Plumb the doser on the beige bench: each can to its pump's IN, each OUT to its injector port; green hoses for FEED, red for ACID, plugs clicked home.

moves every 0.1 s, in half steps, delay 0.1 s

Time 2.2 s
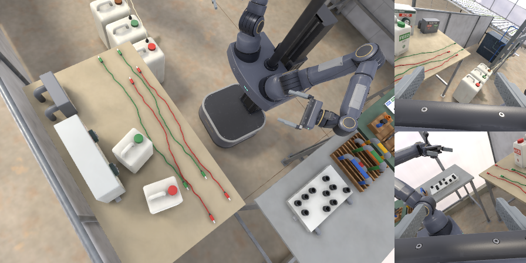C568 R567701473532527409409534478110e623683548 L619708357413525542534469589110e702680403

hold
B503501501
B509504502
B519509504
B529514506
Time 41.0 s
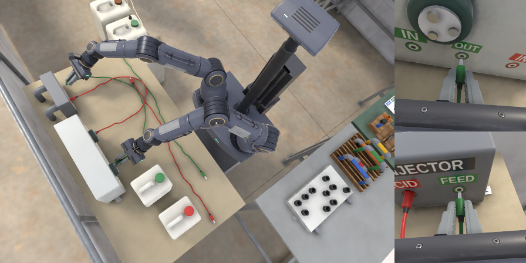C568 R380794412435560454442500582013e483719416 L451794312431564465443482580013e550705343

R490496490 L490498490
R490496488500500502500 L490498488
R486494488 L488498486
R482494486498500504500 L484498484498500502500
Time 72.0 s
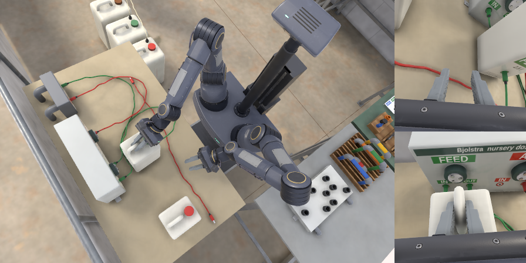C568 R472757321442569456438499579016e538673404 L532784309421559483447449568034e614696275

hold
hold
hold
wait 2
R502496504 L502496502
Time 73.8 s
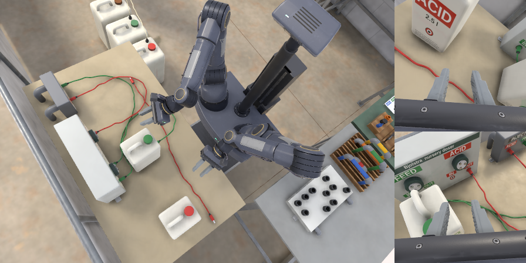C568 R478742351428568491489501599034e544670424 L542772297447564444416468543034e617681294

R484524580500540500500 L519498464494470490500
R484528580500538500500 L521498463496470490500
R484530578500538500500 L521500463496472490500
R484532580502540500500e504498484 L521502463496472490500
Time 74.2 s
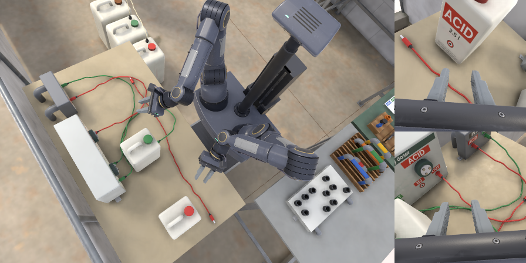C568 R474748367428568512517501599034e543671425 L546772289465565433406476526034e613682292

R484536580502540500500 L521504463498470488500
R486538578502538500500 L523504463500470488500e478516481
R486544580500538500500 L525506461500470490500e480516480
R484548582500538500500 L525510459500470490500e480516482
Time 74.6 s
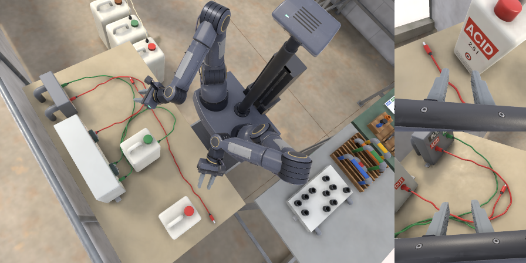C568 R471756384434568532544500590034e543670420 L551774280486566427401484505034e608685288

R484552582500538500500 L525512461500470490500e480518484
R482554584500540500500 L525514461500470488500
R484562586500538500500 L527520459502470488500
R482568588500538500500 L529526457504472490500
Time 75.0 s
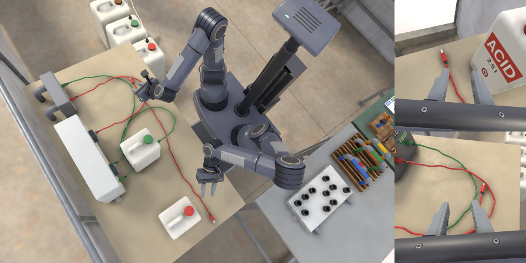C568 R467768402446568549567500574034e538672411 L556777272508567426402492483034e604689285

R484572582500534500500 L527532457504474492500
R484576576500530500500 L527540459504476492500
R484578566500522500500 L523550461502482492500
R485574550500516500500 L519554468502488494500
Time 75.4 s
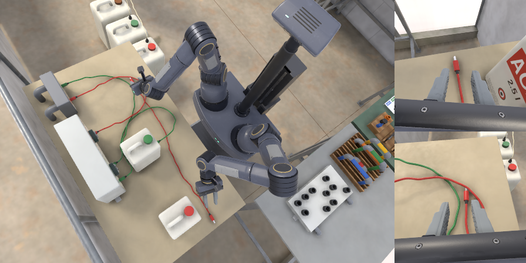C568 R463784418458568560582500558034e528678398 L561786263524568431406499467034e601694280

R489558534 L513548476
R492540520 L510536486500498500500e491526478
R498520510498500500500 L506518494
L502506500
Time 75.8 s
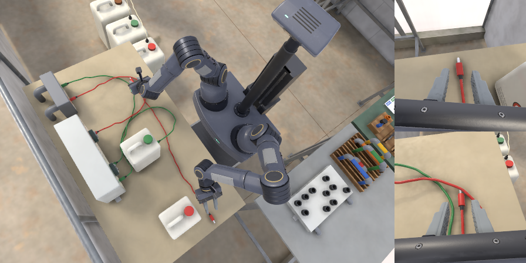C568 R461794423460568561584500555034e521684391 L563794259527568432407500464034e598699275

hold
hold
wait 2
R500500500 L502498500
L502498498
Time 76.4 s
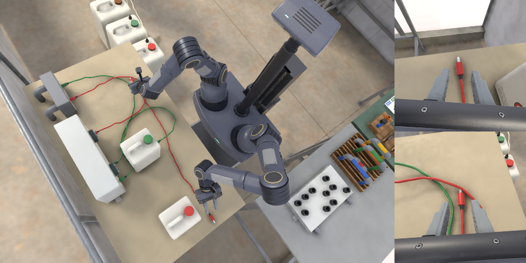C568 R461794422460568561584500555034e521684391 L562794259526568432407500464034e598699275

R500500500
L502498500
hold
L502498502
R498506506500502500486 L502502500
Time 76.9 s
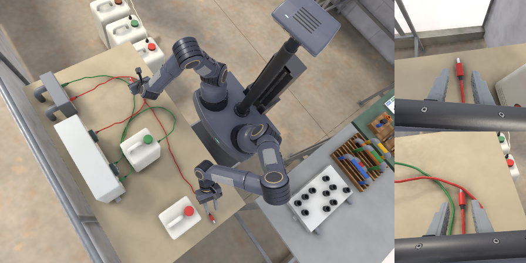C568 R461794422460568561584500555034e520684391 L563794259526568432407500464034e598699275

R494518514 L504506496500498500500
R487532524 L504512492
R483544532 L506518488500498500500
R485542530 L508524484500496500500
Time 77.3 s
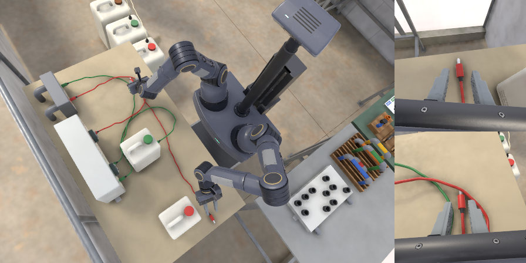C568 R459800427461568562584500554020e515689387 L563796257527568432407500463034e598701274

R491532522 L510528482
R498518514 L510528484500496500500
R506508512 L508526486
R510500508 L504520490
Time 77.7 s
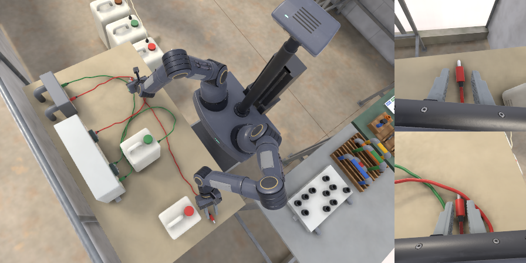C568 R458805430460568561584500554020e511693385 L565802253529568433408500460034e597705272

L504516494
R504500502 L504512496
R502506502 L504510498
R502510502 L502510498
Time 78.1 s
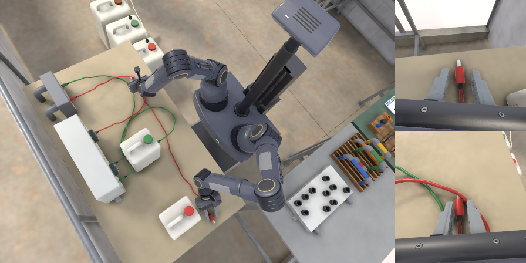C568 R458805431460568561584500554020e511693384 L565805252529568433408500461034e596707270

R500510500 L502508498
R500506500 L502506500
R502504502
hold
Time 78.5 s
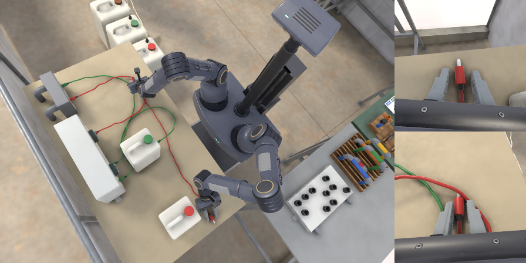C568 R458807430460568561584500554020e510695383 L565807251529568433408500461034e595708270

hold
hold
hold
hold
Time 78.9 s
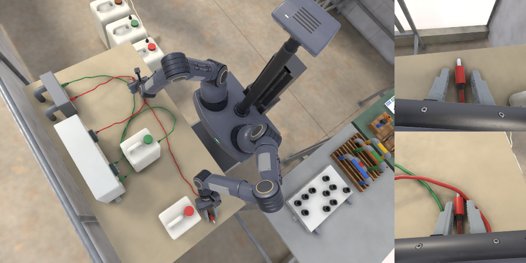C568 R458807431460568561584500554020e510695383 L565807252529568433408500461034e595708270

hold
hold
R502500502500500500480 L502498500500498500466
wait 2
L500500502
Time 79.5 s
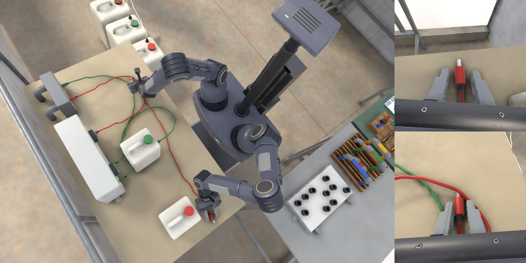C568 R458807431460568562584500554014e510695383 L565807251530568433408500460034e595708270

hold
hold
hold
hold
R506492490500498500500 L502486502500502502500
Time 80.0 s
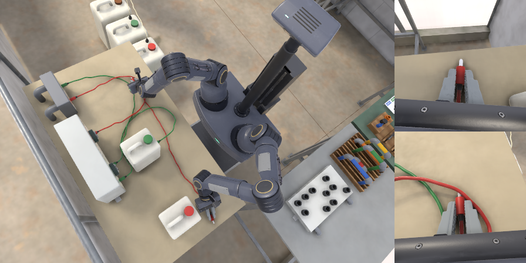C568 R458807431460568562584500554013e510695383 L565807251530568433408500460013e595708270

R515478470500496500500 L500462504498504502500
R519460444500488502500e548464501 L498440508496512506500e535456521
R510446422498478504500e560456505 L492432516496522510500e547448527
R500442412498468504500 L490438520494528514500
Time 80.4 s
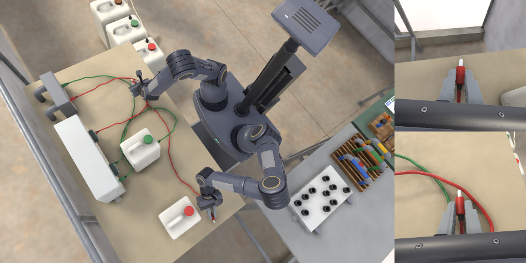C568 R461800420454568558579501561014e519688383 L564797253521568430405496468013e602700274

R492446414496464504500 L487450526494532516500
R484456422496462504500 L483464528496536518500
R482460426496460504500 L483472528498536518500
R480464428496460504500 L485478530498536516500
